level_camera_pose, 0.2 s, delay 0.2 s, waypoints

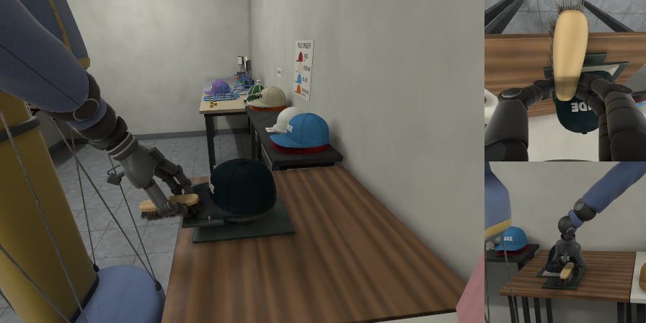R -160 350 529, 47 86 21, -10 -18 98, 31, tips 0 -26 176, 15 27 177, -15 27 178. Base. Camera 469, -1 42 91, 100 3 0
R460588382547586521490482598031t500500500i500500500m500500500 B500500500

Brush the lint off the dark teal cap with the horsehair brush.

R460588384548585522490481598017t500528488i500476492m500477492
